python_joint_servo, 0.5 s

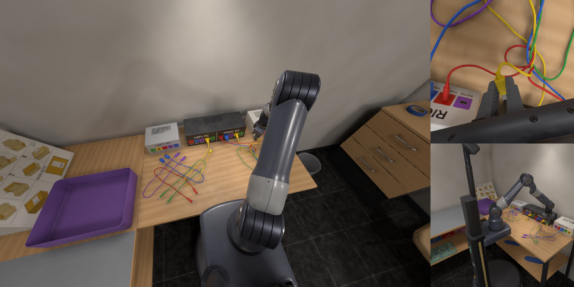R joints 29 52 79 7 46 -70, 518 -227 83, 8 6 -100, -60 80 0, 14. Torso joints 552. Base. Head -12 53. Camera 14 138 770, 59 -12 -80, -20 -98 0
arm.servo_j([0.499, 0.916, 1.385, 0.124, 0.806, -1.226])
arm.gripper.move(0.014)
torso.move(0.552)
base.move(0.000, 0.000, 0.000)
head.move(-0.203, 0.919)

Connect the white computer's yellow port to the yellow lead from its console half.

arm.servo_j([0.664, 1.059, 1.081, 0.129, 0.919, -0.986])
arm.gripper.move(0.000)
